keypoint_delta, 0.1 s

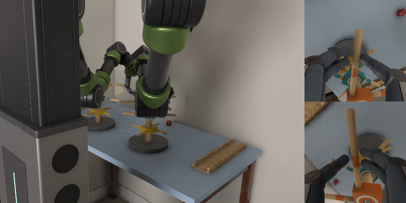R 60 338 1228, 15 99 7, -90 17 -39, 19, tips 0 -19 145, 12 17 147, -12 17 146. L -69 338 1431, 16 98 6, 91 -17 39, 17, tips 0 17 144, 12 -17 146, -12 -17 146. Base. Camera 582, 1 26 97, 100 -4 0

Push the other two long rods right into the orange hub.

R500500500505499501496501498t500498500i500503500m500503500 L500500500504499502496501498t500503501i500498500m500498500 B500500500
